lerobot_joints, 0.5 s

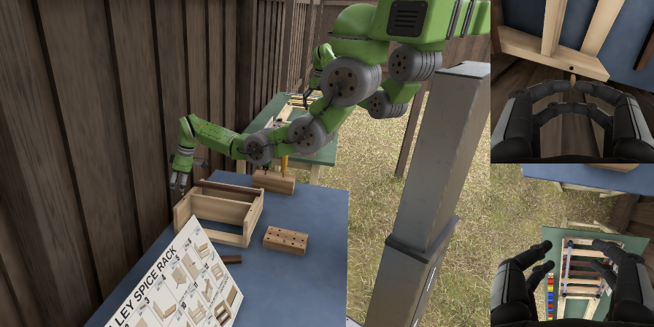R joints 27 27 52 37 120 149 56, 576 -447 344, 6 -1 -100, 80 59 4, 60, tips 19 -38 146, 18 38 147, -18 38 146, -18 -38 147. L joints 8 29 20 46 22 -105 -19, 643 327 153, 11 21 -97, -73 68 7, 3, tips 18 10 130, 18 -9 130, -18 -6 130, -18 7 129. Torso joints 833. Base. Camera -285 927 790, 62 -65 -43, -71 -70 3
{"right_j1.pos": 27.2, "right_j2.pos": 27.1, "right_j3.pos": 52.2, "right_j4.pos": 37.2, "right_j5.pos": 120.0, "right_j6.pos": 148.9, "right_j7.pos": 55.8, "right_grip.pos": 48, "right_thumb_x.pos": 18.7, "right_thumb_y.pos": -37.8, "right_thumb_z.pos": 146.2, "right_index_x.pos": 18.4, "right_index_y.pos": 38.3, "right_index_z.pos": 146.7, "right_middle_x.pos": -18.4, "right_middle_y.pos": 38.2, "right_middle_z.pos": 146.3, "right_ring_x.pos": -18.4, "right_ring_y.pos": -38.3, "right_ring_z.pos": 146.6, "left_j1.pos": 8.2, "left_j2.pos": 28.5, "left_j3.pos": 20.4, "left_j4.pos": 46.1, "left_j5.pos": 21.9, "left_j6.pos": -105.2, "left_j7.pos": -19.0, "left_grip.pos": 2, "left_thumb_x.pos": 18.2, "left_thumb_y.pos": 9.5, "left_thumb_z.pos": 130.3, "left_index_x.pos": 18.4, "left_index_y.pos": -9.1, "left_index_z.pos": 130.5, "left_middle_x.pos": -18.4, "left_middle_y.pos": -5.6, "left_middle_z.pos": 129.7, "left_ring_x.pos": -18.4, "left_ring_y.pos": 6.7, "left_ring_z.pos": 129.4, "t1.pos": 832.7, "forward.pos": 0.0, "left.pos": 0.0, "turn_left.pos": 0.0}

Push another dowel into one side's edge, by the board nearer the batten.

{"right_j1.pos": 27.2, "right_j2.pos": 27.1, "right_j3.pos": 52.2, "right_j4.pos": 37.2, "right_j5.pos": 120.0, "right_j6.pos": 148.9, "right_j7.pos": 55.8, "right_grip.pos": 48, "right_thumb_x.pos": 18.6, "right_thumb_y.pos": -37.8, "right_thumb_z.pos": 146.3, "right_index_x.pos": 18.4, "right_index_y.pos": 38.2, "right_index_z.pos": 146.8, "right_middle_x.pos": -18.4, "right_middle_y.pos": 37.9, "right_middle_z.pos": 146.3, "right_ring_x.pos": -18.4, "right_ring_y.pos": -38.5, "right_ring_z.pos": 146.7, "left_j1.pos": 8.0, "left_j2.pos": 29.2, "left_j3.pos": 18.6, "left_j4.pos": 45.0, "left_j5.pos": 20.4, "left_j6.pos": -102.1, "left_j7.pos": -19.8, "left_grip.pos": 0, "left_thumb_x.pos": 18.2, "left_thumb_y.pos": 5.5, "left_thumb_z.pos": 127.8, "left_index_x.pos": 18.4, "left_index_y.pos": -2.9, "left_index_z.pos": 127.1, "left_middle_x.pos": -18.4, "left_middle_y.pos": -0.9, "left_middle_z.pos": 127.3, "left_ring_x.pos": -18.4, "left_ring_y.pos": 3.4, "left_ring_z.pos": 127.4, "t1.pos": 832.7, "forward.pos": -0.1, "left.pos": 0.0, "turn_left.pos": 0.0}
